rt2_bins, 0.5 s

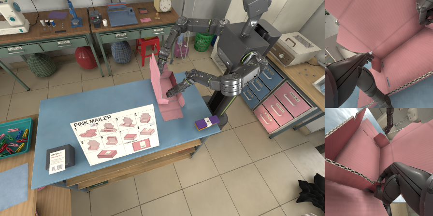R 590 -123 860, 26 -7 -96, 44 90 5, 0, tips 12 30 90, 16 41 90, 5 38 52, -9 36 47, -18 35 43. L 520 93 885, 12 1 -99, -99 -8 -12, 81, tips 13 31 89, 17 -111 89, 4 -111 91, -11 -111 88, -26 -105 69. Base. Camera 870 713 1777, -21 -50 -84, -95 30 6

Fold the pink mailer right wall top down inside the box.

0 128 128 128 128 128 128 254 128 128 128 128 128 128 128 128 128 128 128 128 128 128 128 141 127 128 126 137 128 0 128 128 128 128 128 128 128 128 128 128 128 128 128 128 128 128 128 128
